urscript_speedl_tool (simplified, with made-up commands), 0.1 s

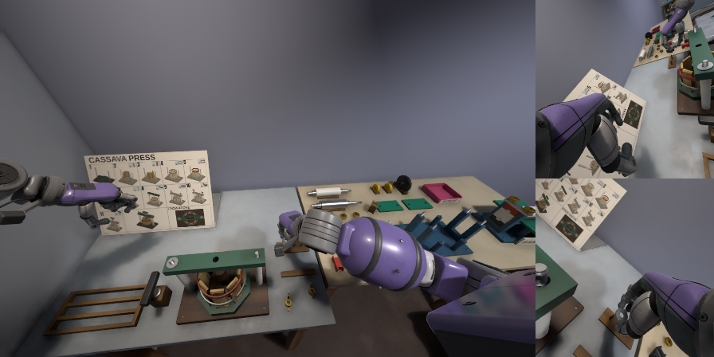R 59 492 291, 0 100 0, -27 0 96, 22, tips 15 30 124, 24 65 126, 6 68 125, -10 40 63. L -412 404 306, 0 100 0, -68 0 -73, 21, tips 17 -22 106, 17 -72 108, 6 -44 74, -10 -40 66. Base. Camera 606, 0 65 76, 100 0 0

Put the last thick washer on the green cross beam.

right: speedl(in_tool([0.101, 0.037, -0.124, 0.04, 0.01, -1.53]), a=5)
right: rq_move(235)
right: set_thumb([0.000, 0.000, 0.000])
right: set_index([0.000, 0.000, 0.000])
right: set_middle([0.000, 0.000, 0.000])
right: set_ring([0.000, 0.000, 0.000])
left: speedl(in_tool([0.000, 0.000, 0.000, 0.00, 0.00, 0.00]), a=5)
left: rq_move(199)
left: set_thumb([0.000, 0.000, 0.000])
left: set_index([0.000, 0.000, 0.000])
left: set_middle([0.000, 0.000, 0.000])
left: set_ring([0.000, 0.000, 0.000])
set_base([0.000, 0.000, 0.00])
